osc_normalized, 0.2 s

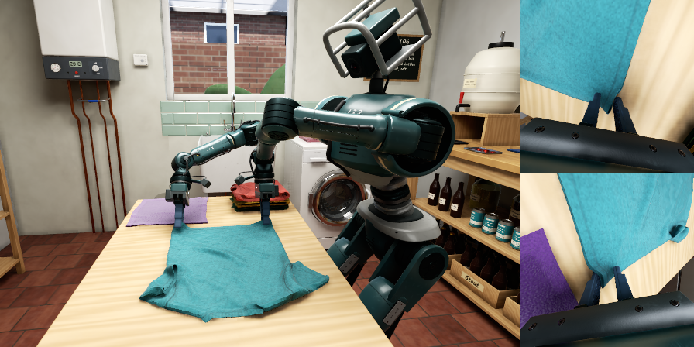R 610 -78 824, 7 55 -83, 4 83 55, 24. L 336 -67 825, 1 28 -96, -2 -96 -28, 24. Base. Camera 529 846 1230, -18 -95 -26, -98 19 1

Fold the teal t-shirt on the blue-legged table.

[0.001, -0.063, 0.004, 0.000, 0.000, 0.000, 0.57, -0.001, -0.060, -0.002, 0.000, 0.000, 0.000, 0.57, 0.000, 0.000, 0.000]
